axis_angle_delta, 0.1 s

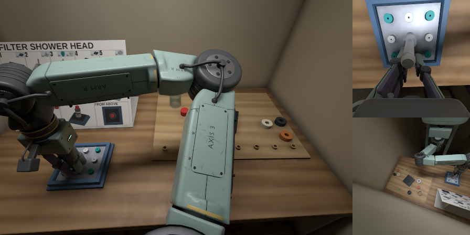R 491 259 56, 0 0 -100, -5 -100 0, 13. Base. Head -3 43. Camera 238 -4 464, 72 -4 -69, -5 -100 0

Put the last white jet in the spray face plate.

position: 0.0 0.0 -0.2; gripper: 1.0
